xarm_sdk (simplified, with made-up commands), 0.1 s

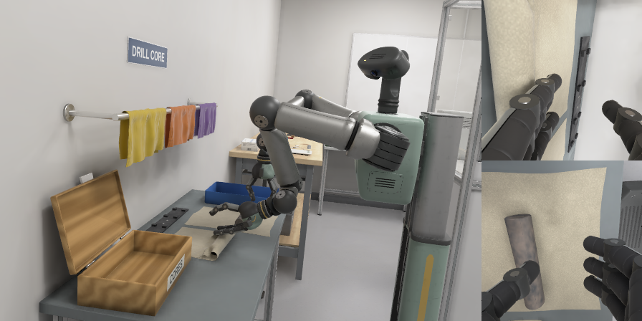R 475 -174 96, 0 0 -100, -100 -2 0, 44, tips 0 -32 145, 23 30 147, 0 30 147, -23 30 146. L 549 152 71, 88 1 -48, 48 0 88, 51, tips 0 51 147, 23 -9 156, 0 -18 157, -23 -9 155. Base. Camera 209 1459 534, 21 -96 -17, -97 -23 7
right.set_servo_cartesian([475.3, -173.9, 95.8, -179.9, 0.0, -88.7])
right.set_gripper_position(295)
right.move_thumb(0.0, -31.7, 144.7)
right.move_index(23.0, 29.9, 146.5)
right.move_middle(0.0, 29.8, 146.5)
right.move_ring(-23.0, 29.7, 146.4)
left.set_servo_cartesian([549.0, 152.3, 70.8, 118.4, -0.2, 90.7])
left.set_gripper_position(346)
left.move_thumb(0.0, 51.5, 147.0)
left.move_index(23.0, -9.4, 155.6)
left.move_middle(0.0, -17.6, 157.0)
left.move_ring(-23.0, -8.8, 155.3)
base.move(0.0, 0.0, 0.0)

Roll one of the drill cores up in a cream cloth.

right.set_servo_cartesian([475.4, -173.9, 96.0, -179.9, -0.1, -88.7])
right.set_gripper_position(297)
right.move_thumb(0.0, -31.8, 144.6)
right.move_index(23.0, 30.0, 146.5)
right.move_middle(0.0, 30.3, 146.4)
right.move_ring(-23.0, 29.8, 146.3)
left.set_servo_cartesian([548.5, 150.8, 65.2, 118.5, -0.1, 90.7])
left.set_gripper_position(329)
left.move_thumb(0.0, 48.5, 146.0)
left.move_index(23.0, -10.1, 155.0)
left.move_middle(0.0, -16.5, 156.8)
left.move_ring(-23.0, -8.0, 155.1)
